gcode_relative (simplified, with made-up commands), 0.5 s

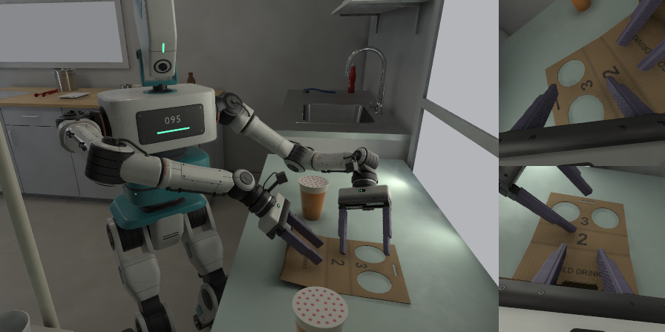R 567 188 31, 56 53 -64, 68 -73 0, 58. L 637 281 37, 53 -56 -64, -84 -46 -29, 95. Base. Camera 1065 -347 545, -77 52 -37, 56 83 -1

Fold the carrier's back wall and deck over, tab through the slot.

T1 G91 G1 X7.1 Y6.9 Z-21.4
T2 G91 G1 X8.7 Y71.0 Z34.9 A-6.0 B6.9 C11.3 S62.4
